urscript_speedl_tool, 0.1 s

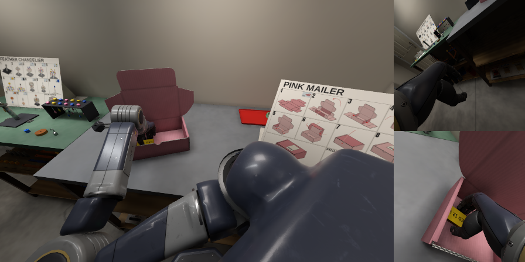R -229 413 412, 0 100 0, -22 0 98, 50, tips 15 14 124, 21 80 125, 4 80 125, -12 80 122, -27 82 109. L -496 491 -83, -6 97 25, 24 26 -93, 34, tips 15 -23 124, 21 -71 125, 4 -72 125, -13 -71 122, -28 -73 109. Base. Head -50 40. Camera 1234, 0 64 77, 100 0 0

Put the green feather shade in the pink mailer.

speedl(in_tool([0.004, -0.009, -0.124, 0.00, 0.00, 0.00]), a=5) # right
rq_move(121) # right
set_thumb([0.000, 0.000, 0.000]) # right
set_index([0.000, 0.000, 0.000]) # right
set_middle([0.000, 0.000, 0.000]) # right
set_ring([0.000, 0.000, 0.000]) # right
set_little([0.000, 0.000, 0.000]) # right
speedl(in_tool([0.000, 0.000, 0.000, 0.00, 0.00, 0.00]), a=5) # left
rq_move(165) # left
set_thumb([0.000, 0.000, 0.000]) # left
set_index([0.000, 0.000, 0.000]) # left
set_middle([0.000, 0.000, 0.000]) # left
set_ring([0.000, 0.000, 0.000]) # left
set_little([0.000, 0.000, 0.000]) # left
set_base([0.000, 0.000, 0.00])
set_head([0.00, 0.00])
